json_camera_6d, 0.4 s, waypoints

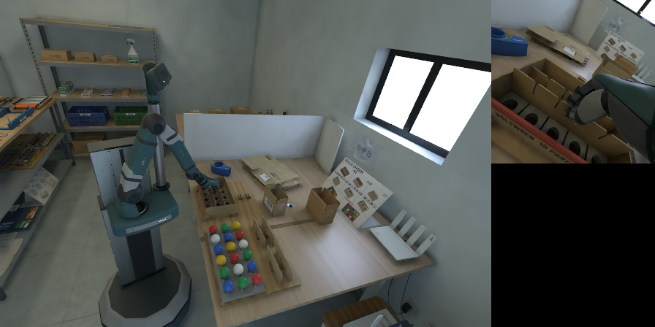R -210 168 1462, -13 70 71, 94 -16 32, 0, tips 16 40 123, 24 54 125, 7 52 125. Base. Camera 1761, 10 -86 -51
{"arm": {"position": [-0.210, 0.168, 1.462], "rotation": [-0.332, -0.701, 0.632, 0.935, -0.155, 0.319], "gripper": 0.000, "thumb": [0.016, 0.040, 0.123], "index": [0.024, 0.054, 0.125], "middle": [0.007, 0.052, 0.125]}, "base": [0.000, 0.000, 0.000]}

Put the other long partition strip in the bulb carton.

{"arm": {"position": [-0.211, 0.172, 1.463], "rotation": [-0.336, -0.705, 0.625, 0.935, -0.171, 0.309], "gripper": 0.000, "thumb": [0.017, 0.056, 0.117], "index": [0.023, 0.046, 0.123], "middle": [0.006, 0.042, 0.120]}, "base": [0.000, 0.000, 0.000]}
